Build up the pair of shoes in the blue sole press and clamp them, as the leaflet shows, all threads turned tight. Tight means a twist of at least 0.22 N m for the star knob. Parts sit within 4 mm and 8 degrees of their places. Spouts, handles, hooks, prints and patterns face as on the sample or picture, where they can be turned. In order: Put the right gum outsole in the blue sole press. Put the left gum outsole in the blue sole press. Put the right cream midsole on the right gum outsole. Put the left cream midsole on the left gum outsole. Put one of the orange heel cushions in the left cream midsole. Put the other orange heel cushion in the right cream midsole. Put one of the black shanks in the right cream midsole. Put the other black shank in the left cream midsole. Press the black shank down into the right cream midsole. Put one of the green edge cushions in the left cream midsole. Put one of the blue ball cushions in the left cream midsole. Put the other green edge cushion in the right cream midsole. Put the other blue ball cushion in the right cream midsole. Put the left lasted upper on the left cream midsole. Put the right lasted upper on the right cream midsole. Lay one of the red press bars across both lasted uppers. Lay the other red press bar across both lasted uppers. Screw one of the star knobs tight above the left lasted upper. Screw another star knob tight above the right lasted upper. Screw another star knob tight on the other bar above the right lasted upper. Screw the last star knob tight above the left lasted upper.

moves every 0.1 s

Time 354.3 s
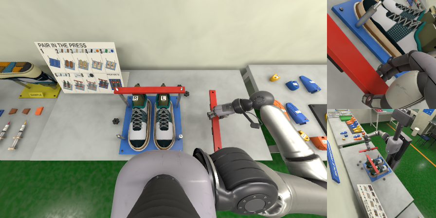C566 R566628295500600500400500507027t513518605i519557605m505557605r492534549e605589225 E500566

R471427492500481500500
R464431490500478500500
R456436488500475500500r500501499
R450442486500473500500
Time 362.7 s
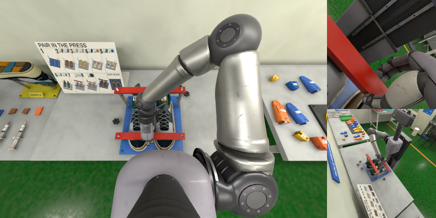C566 R485632273495600499501499400027t513517604i520557605m505557605r491537547e535535301 E500566

hold
R499500500t501517496i500492498m499491497
R499499500t500506499i500497499m500497499
Rt500499500i500501500m500501500
Rt500498500i499502500m500502500
Rt500497500i500503500m500503500
Rt500496500i500504500m500504500
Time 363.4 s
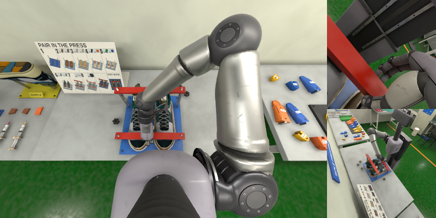C566 R485632273495600499501499400033t513514605i519560605m505560606r491537547e535535301 E500566

Rt500490500i500512500m500513500r500499503
R500498499t500488500i500516500m500517500r501498505
R500490499r501498506e503491495
R500478500r500499505e508484491
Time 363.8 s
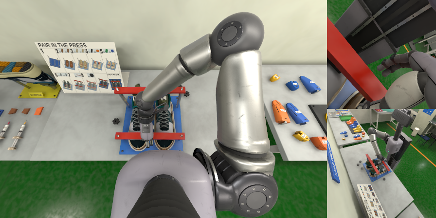C566 R485629273495600499501499400061t513502605i519576605m505576606r492534553e536533299 E500566

R501460502500504500500e519475485
R504446506500508500500e531469480
R509436516500515500500r500500501
R515433527500520500500
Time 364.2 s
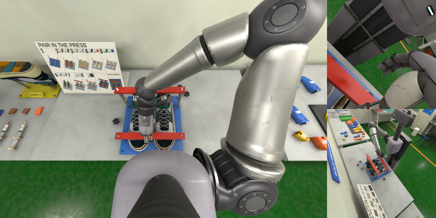C566 R487612276495600500490499401063t513502604i519576605m505577606r491534555e544525294 E500566

R521437541500526499500
R526445551500530499500
R530458560499533499500
R532469564499534499500
